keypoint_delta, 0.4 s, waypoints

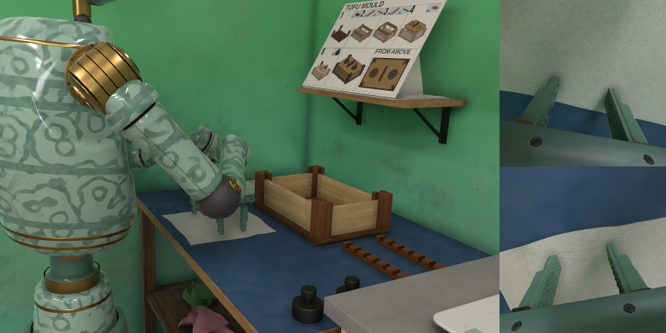R -36 465 1221, 0 100 0, -89 0 -45, 55. L -127 471 1397, 1 100 -1, -89 0 -46, 54. Base. Camera 1307, 1 23 97, 100 -2 0

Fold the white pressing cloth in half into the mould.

R499504501 L500502500498500502498500502 B500500500
